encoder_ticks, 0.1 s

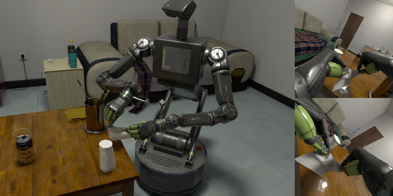R joints 46 33 -60 112 -3 -88 52, 551 -168 694, 37 -32 -87, 93 5 38, 0, tips 14 38 126, 17 50 125, 7 45 63, -10 43 56, -22 41 51. L joints 40 23 -62 88 -1 -9 113, 549 -81 694, 13 -94 -33, -97 -4 -25, 0, tips 14 -40 125, 16 -52 126, 7 -45 64, -11 -42 57, -22 -41 52. Torso joints 194. Camera 1427 360 1323, -84 -33 -43, -39 92 5
2570,2425,1365,3328,2009,1044,2640,0,14,38,126,17,50,125,7,45,63,-10,43,56,-22,41,51,2504,2314,1337,3052,2041,1941,3330,0,14,-40,125,16,-52,126,7,-45,64,-11,-42,57,-22,-41,52,194

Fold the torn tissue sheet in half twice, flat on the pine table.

2567,2437,1370,3320,2013,1065,2639,0,16,53,121,19,39,122,7,45,63,-10,43,56,-21,41,51,2507,2293,1339,3031,2037,1941,3324,1,15,-51,122,18,-44,123,7,-45,65,-10,-42,57,-21,-41,53,194
